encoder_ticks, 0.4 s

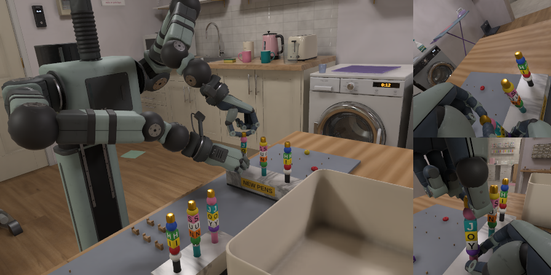R joints 89 23 79 98 22 23 -17, 541 104 67, -6 74 -67, 100 8 0, 2, tips 13 29 104, 13 49 105, 6 38 52, -8 36 47. L joints 137 0 45 100 68 -9 60, 545 115 141, 22 -14 -97, -53 -85 0, 4, tips 14 -25 90, 16 -47 91, 5 -36 61, -8 -34 54. Torso joints 642. Base. Camera 1003 -509 410, -65 69 -32, 74 67 -8
3055,2309,2947,3157,2303,2310,1855,2,13,29,104,13,49,105,6,38,52,-8,36,47,3601,2049,2559,3185,2816,1946,2727,4,14,-25,90,16,-47,91,5,-36,61,-8,-34,54,642,0,0,2048

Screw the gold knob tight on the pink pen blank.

3055,2308,2947,3156,2304,2310,1856,0,15,39,101,14,41,102,6,38,52,-8,36,48,3610,2098,2566,3229,2779,2003,2651,0,15,-31,88,17,-41,89,5,-36,57,-8,-34,51,642,0,0,2048
